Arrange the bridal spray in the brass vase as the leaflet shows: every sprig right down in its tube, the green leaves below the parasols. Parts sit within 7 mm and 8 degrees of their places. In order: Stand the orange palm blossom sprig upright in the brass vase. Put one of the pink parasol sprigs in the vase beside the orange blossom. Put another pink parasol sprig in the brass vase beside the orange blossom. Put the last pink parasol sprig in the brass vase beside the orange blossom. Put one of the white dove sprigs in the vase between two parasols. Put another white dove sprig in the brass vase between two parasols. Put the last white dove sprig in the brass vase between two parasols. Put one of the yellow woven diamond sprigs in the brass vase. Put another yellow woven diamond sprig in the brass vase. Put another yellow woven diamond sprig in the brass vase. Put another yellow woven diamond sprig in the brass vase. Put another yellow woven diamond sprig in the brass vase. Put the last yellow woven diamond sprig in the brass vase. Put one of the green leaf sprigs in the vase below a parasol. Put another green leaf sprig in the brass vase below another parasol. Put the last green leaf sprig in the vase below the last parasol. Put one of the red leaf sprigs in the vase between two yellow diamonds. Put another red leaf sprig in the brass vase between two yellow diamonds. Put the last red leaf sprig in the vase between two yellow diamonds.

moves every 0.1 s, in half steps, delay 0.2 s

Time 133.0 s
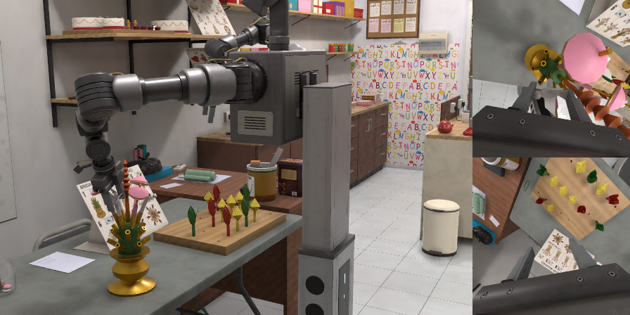C511 R469568833483594528532532411068e531478836 L405616677514592536534462586057e414525599

hold
L500500500
hold
hold
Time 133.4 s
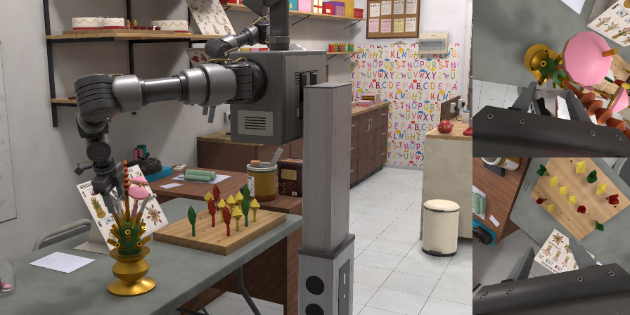C511 R469568833483594528532532411068e531478836 L405617677514592536534462586057e414526600

hold
L500500500500500500500
hold
L500500500500500500515
L500500500500500500511
hold
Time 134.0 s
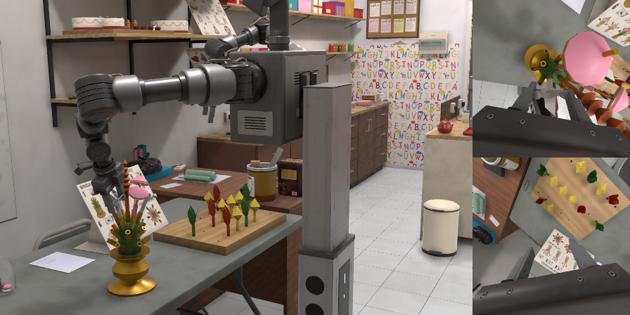C511 R469568833483594528532532411068e531478836 L405617677514592536534462586057e414526600

hold
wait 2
L500494497
L498482494
L496468488
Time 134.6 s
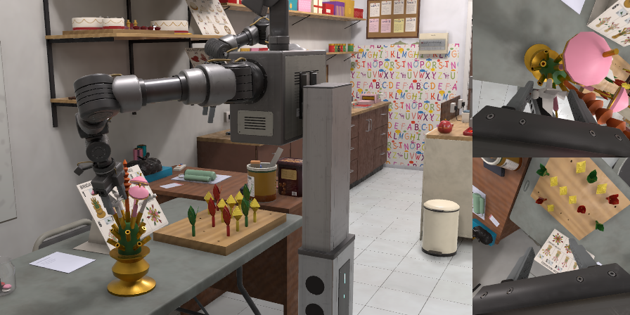C511 R469568833483594528532532411068e531478836 L405617677514592536534462586068e414526600

L493456482
L491444479
L491436476499500498500
L481432477498498497497
